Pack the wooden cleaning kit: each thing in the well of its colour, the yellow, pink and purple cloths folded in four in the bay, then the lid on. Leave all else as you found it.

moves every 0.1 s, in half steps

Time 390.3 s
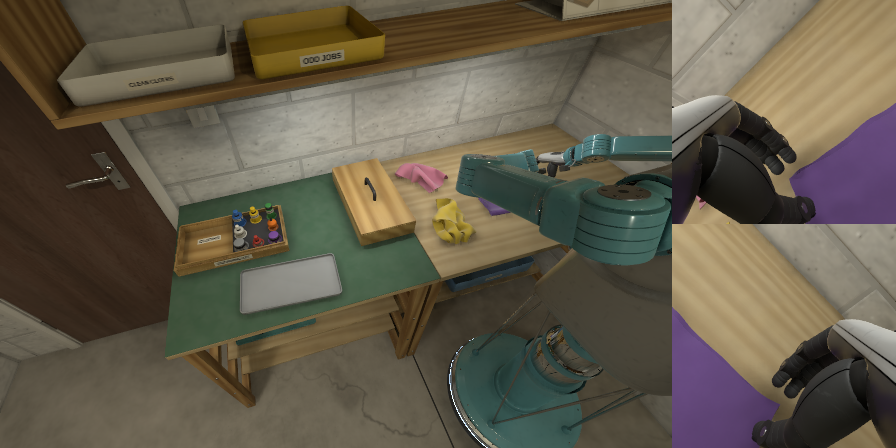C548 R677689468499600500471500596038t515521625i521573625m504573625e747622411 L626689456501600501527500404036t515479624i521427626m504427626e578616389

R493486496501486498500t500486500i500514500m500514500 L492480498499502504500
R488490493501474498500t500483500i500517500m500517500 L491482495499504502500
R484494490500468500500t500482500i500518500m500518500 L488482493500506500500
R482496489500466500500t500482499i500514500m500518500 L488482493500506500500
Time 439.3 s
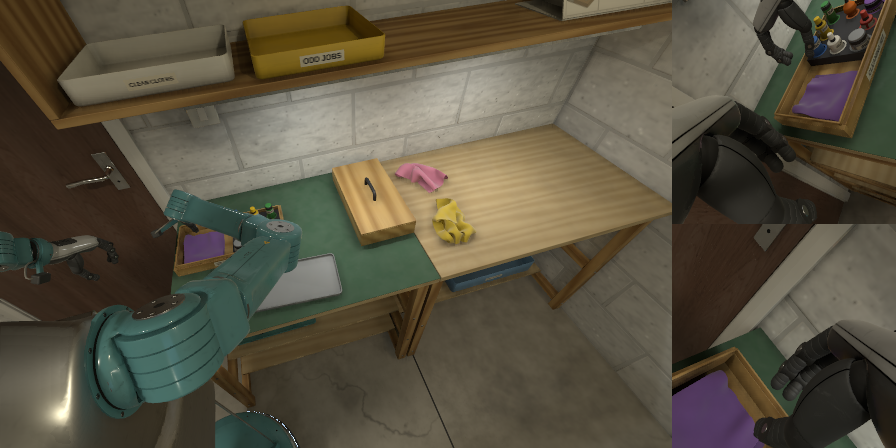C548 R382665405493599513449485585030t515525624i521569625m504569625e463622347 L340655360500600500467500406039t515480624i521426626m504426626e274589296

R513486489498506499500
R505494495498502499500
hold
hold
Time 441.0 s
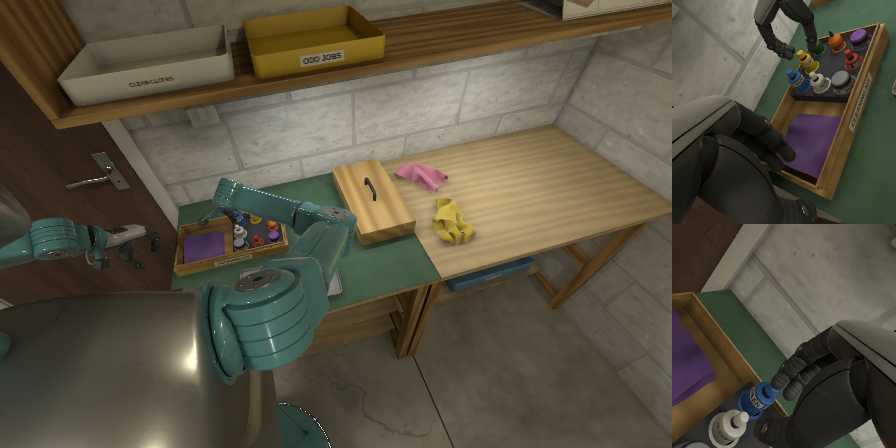C548 R412664412493599512450486586030t515525624i521569625m504569625e492621354 L370656368500600500467500406039t515480624i521426626m504426626e301589304

B500451500
B500448500
B499446499
R500500500 B499443499
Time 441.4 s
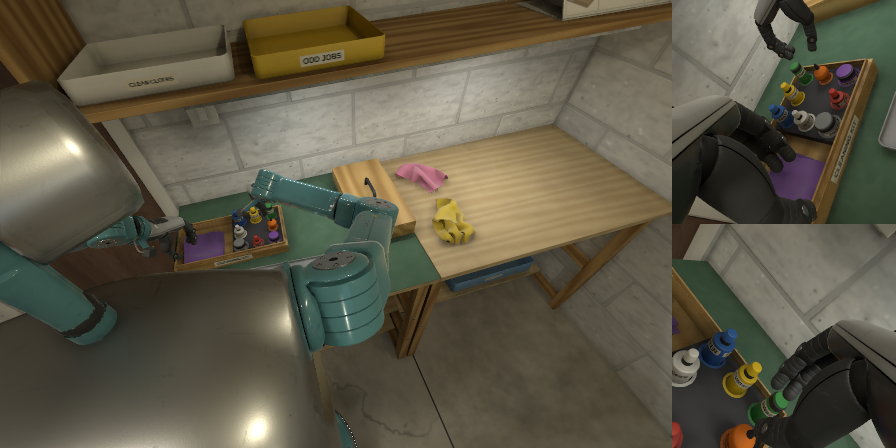C548 R435664419493599512450486586030t515525624i521569625m504569625e514621360 L393656375500600500467500406039t515480624i521426626m504426626e323589310

B499440500
B499437500
B499435500
B500433500
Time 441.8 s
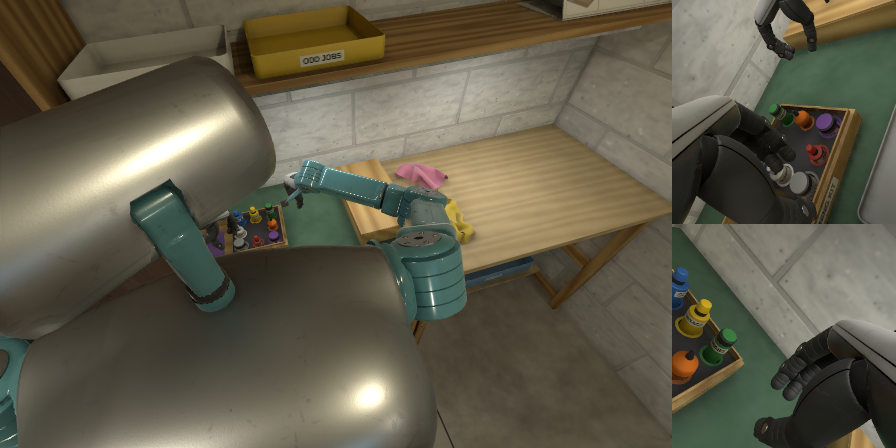C548 R463664426493599512450486586030t515525624i521569625m504569625e542621368 L420655382500600500467500406039t515480624i521426626m504426626e350589317

B500432500
B499430500
B499429500
B499428500
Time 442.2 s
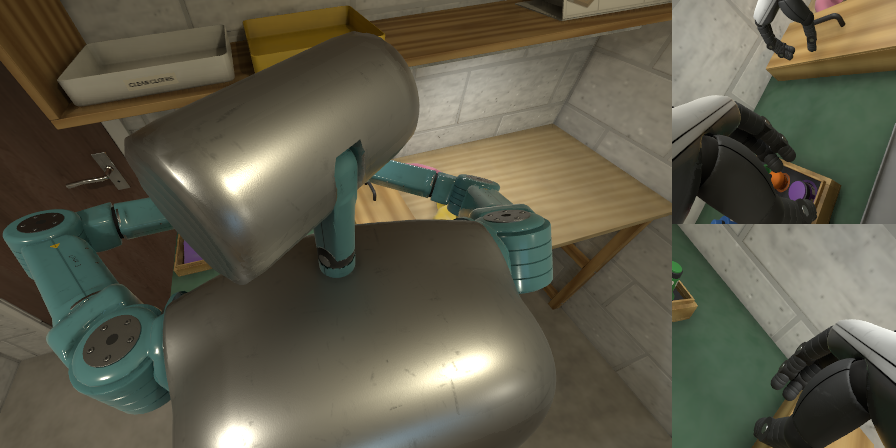C548 R494664435493599512450486586030t515525624i521569625m504569625e572621376 L451655390500600500467500406039t515480624i521426626m504426626e380589326

B499428500
B499427500
B499427500
B499427500
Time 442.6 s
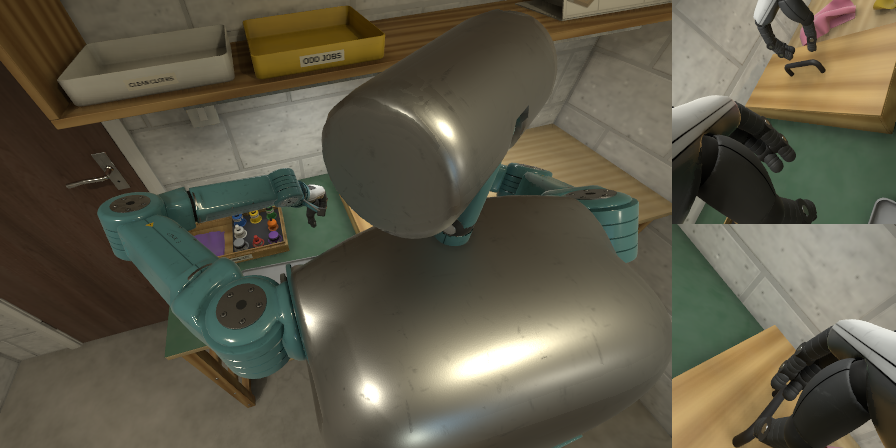C548 R525664443493599512450486586030t515525624i521569625m504569625e603621385 L483655399500600500467500406039t515480624i521426626m504426626e412589334

B499428499
B499428499
B499429500
B500431500
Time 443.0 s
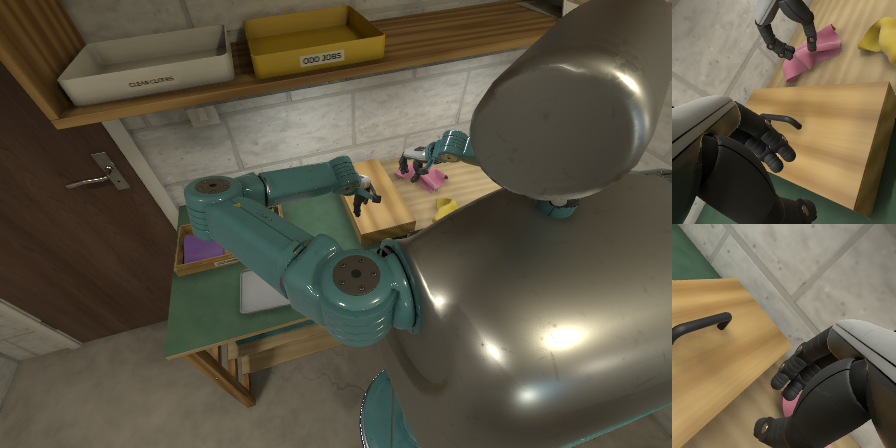C548 R557664452493599512451486586030t515525624i521569625m504569625e635621393 L514655408500600500466500406039t515480624i521426626m504426626e443589343

B500432500
B499434500
B499436500
B499438500
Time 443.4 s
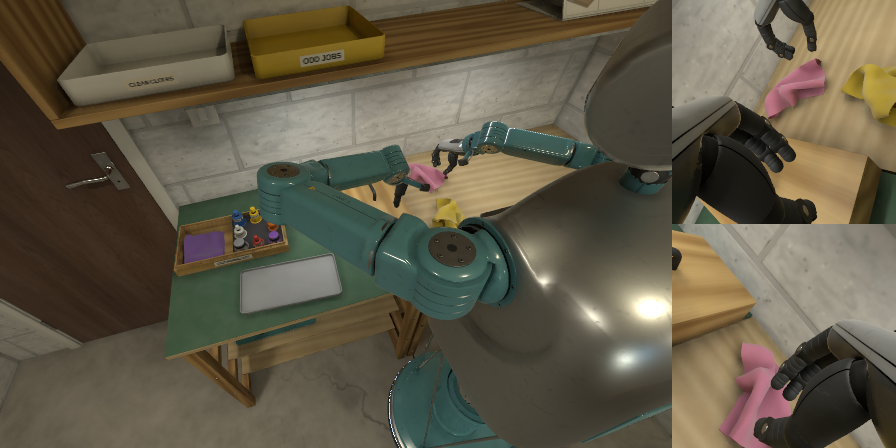C548 R585664460493599512451486586030t515525624i521569625m504569625e664621401 L542655415500600500466500406039t515480624i521426626m504426626e472589351

B499440500
B499443500
B500446500
B500450500
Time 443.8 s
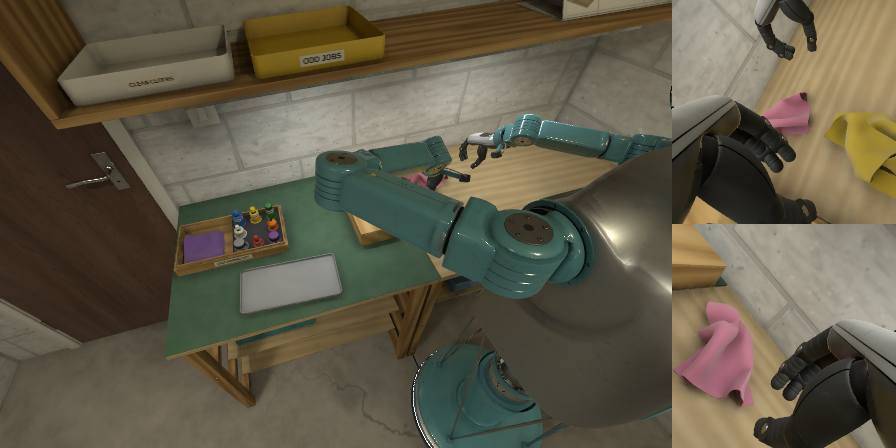C548 R609664466493599512451486586030t515525624i521569625m504569625e689621408 L567655422500600500466500406039t515480624i521426626m504426626e497589358

B499453500
B499456500
B500459500
B500463499
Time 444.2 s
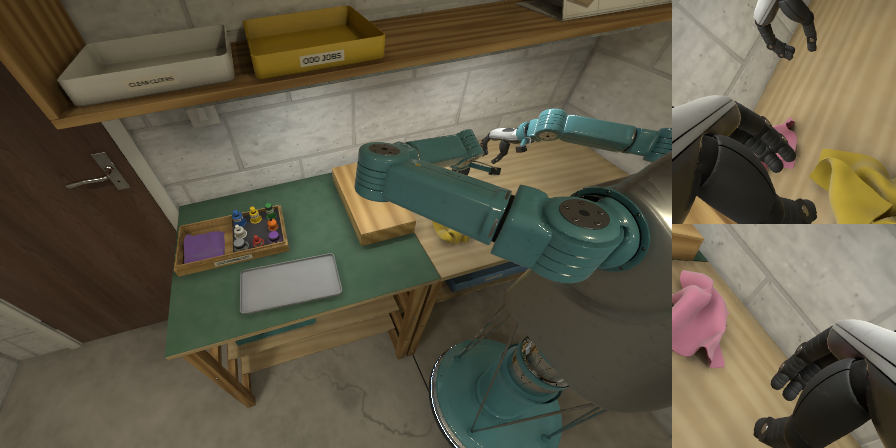C548 R628664471493599512451486586030t515525624i521569625m504569625e708621413 L585655427500600500466500406039t515480624i521426626m504426626e516589363

B499467499
B499471500
B500476500
B500480500
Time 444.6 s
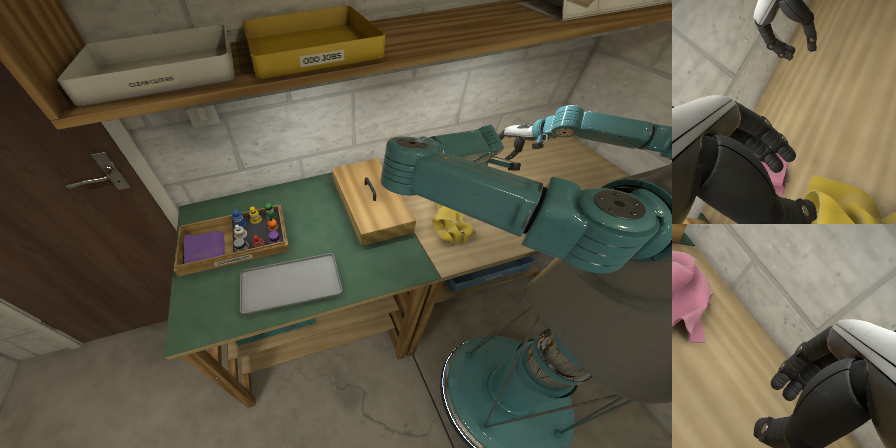C548 R640664475493599512451486586030t515525624i521569625m504569625e721621416 L597655430500600500466500406039t515480624i521426626m504426626e529589367

B500484500
B500488500
B500492500
hold
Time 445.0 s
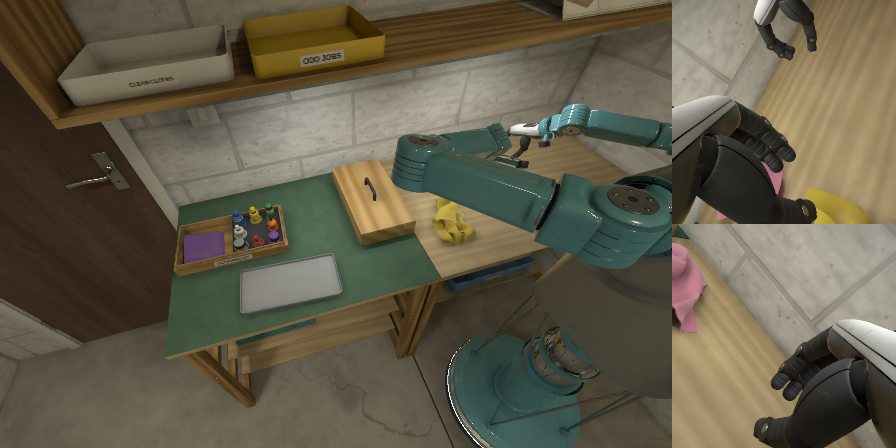C548 R645664476493599512451486586030t515525624i521569625m504569625e726621418 L602655432500600500466500406039t515480624i521426626m504426626e535589368

hold
hold
R503500495497500505500t500495500i500504500m500505500 L497506495504494501500t500495500i500505500m500505500
R510498492493500511500i500505500 L498512491506488500500t501493499i500504499m500503499
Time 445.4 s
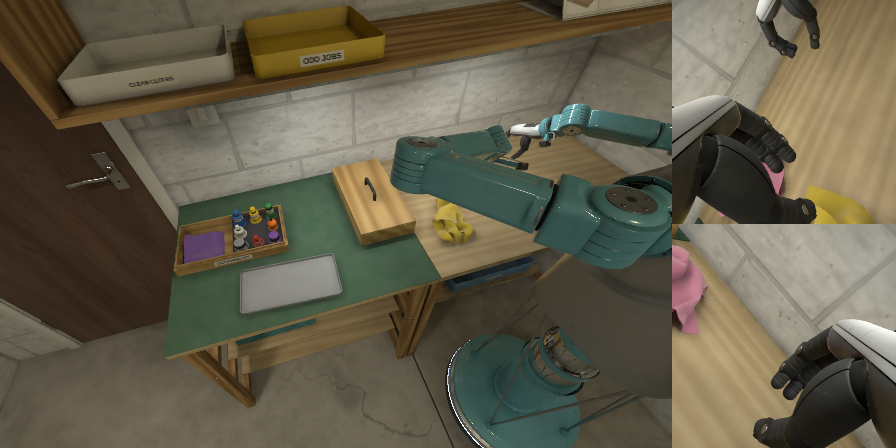C548 R645664475491599511451486586034t515523624i521571625m504571625e727621418 L601656431500600502469501405035t515478624i521428626m504428626e535590368

R516498488490500516500t500495500 L498518485511480499500t500497500i500502500m500502500
R517498484486500521500m500502500 L494520482515474500500t500496499i500503499m500502499
R519498482483500524500 L493522480516472500500t501490498i499507499m500504499
R520500480483500524500 L493524480517472498500t500499500i500501500m500501500
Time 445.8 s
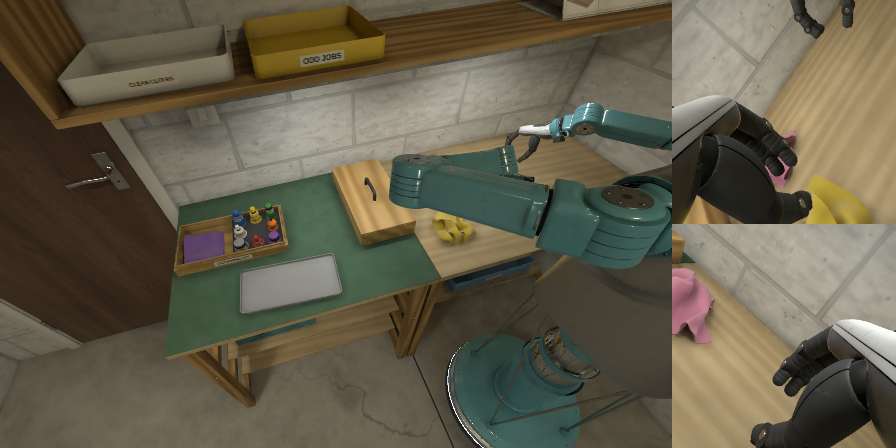C548 R648663471475597500453488588040t515519624i521574625m504574626e734622415 L600661428499599512487512401023t516471623i521434624m504431625e534597365

R520500480486500523500 L495526480517472498500t500495499i500503500m500502500
R518500480486500523500 L494526482516472500500t499506502i500497501m500499501
R519500482484500523500 L495524480516472500500t500505501
R519500482483500524500 L495524480516472500500t500505501e515540498
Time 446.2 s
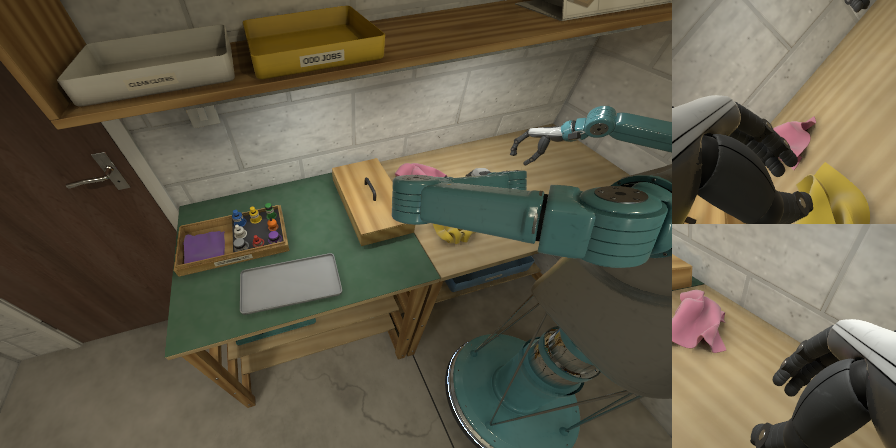C548 R652663467459591489455491589040t515519624i521574625m504574626e742622411 L599666424496597524509524403028t515475624i521432625m504431625e535607363

R519500482483500524500 L495526480516472500500e518540501
R520502480484500523500t500498500i500502500m500502500 L494526482516472500500i500499500
R520504478485500525500t500495500i500505500m500505500 L494526484516474502500
R519504476485500527500 L493526486514476504500
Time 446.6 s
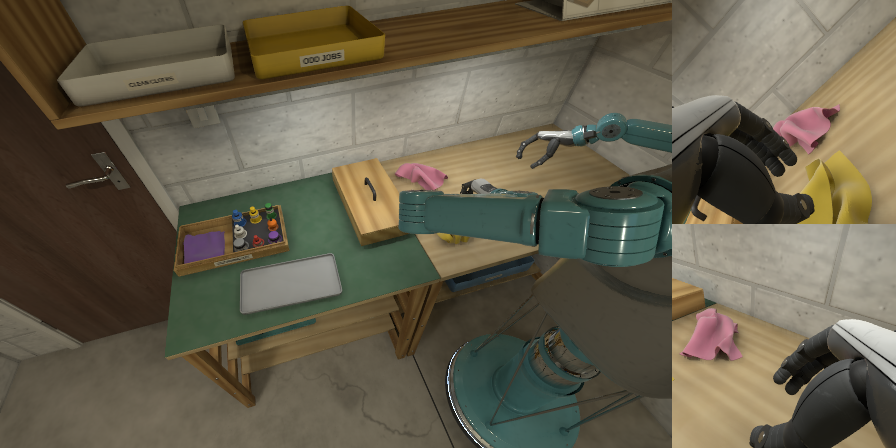C548 R655663462443580479457493590046t515517624i521577625m504577626e749622406 L597671420489593534527536411030t515476624i521431625m504431625e539617363

R519506474483498526500 L495524488513478506500
R521508475483498526500 L494524490512480507500
R521508475482500528500 L494524490512480507500
R519510474482500528500 L494526490512480507500
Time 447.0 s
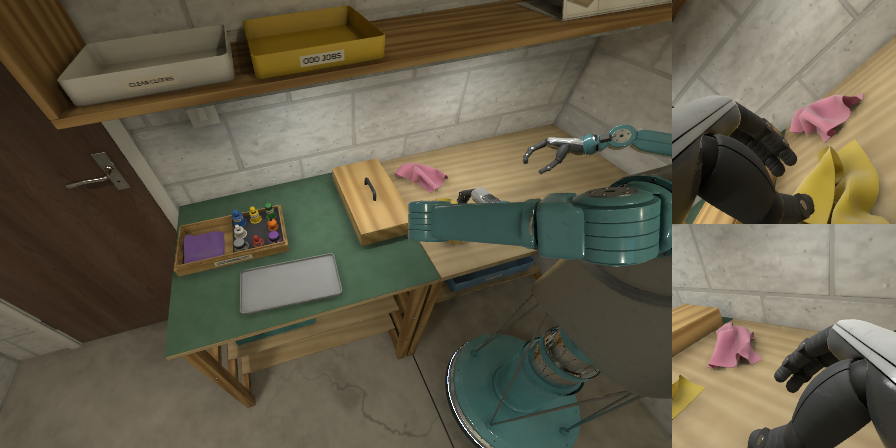C548 R659664456429564469457496590050t515515624i521579625m504579626e755624400 L596676418479589540539545420030t515476624i521431625m504431625e545625363

R518510472482498528500 L494526490512480507500e530530504
R518510472482498528500 L494524490513480506500e532528504
R520508472482498528500 L494524492513480506500e532530498
R519508474485498527500 L494524490511482507500e530536489
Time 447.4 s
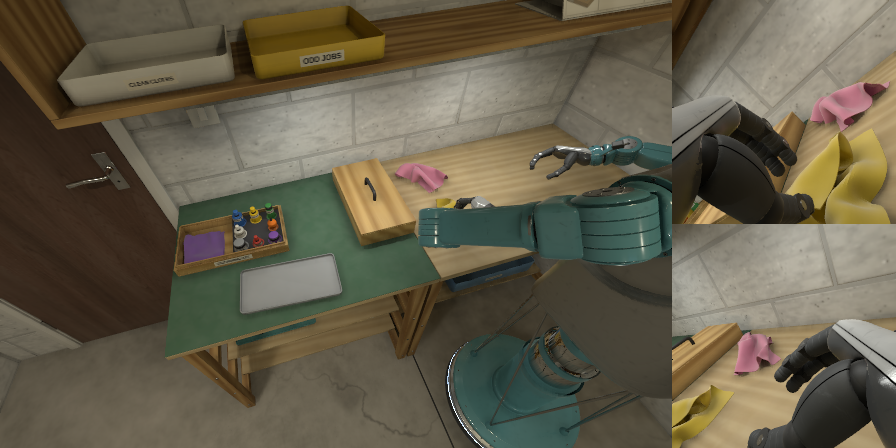C548 R663665450419543461457499590050t515515624i521579625m504579626e756631392 L594681417469584545547554431030t515476624i521431625m504431625e552632363

R513506481488500522500 L495518495509486505500e523532485
R507504489493500512500 L497512497505490503500e514522485
R502502494 Le506510491
R501500498499500502500
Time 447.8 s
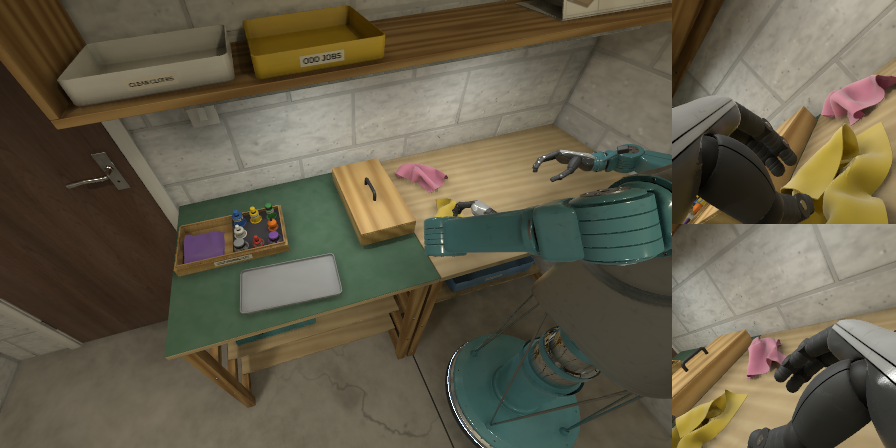C548 R665666448415535460457500590050t515515624i521579625m504579626e755634388 L593683416464582545550558436030t515476624i521431625m504431625e556636360

hold
hold
L499504502
L498510501e499508489
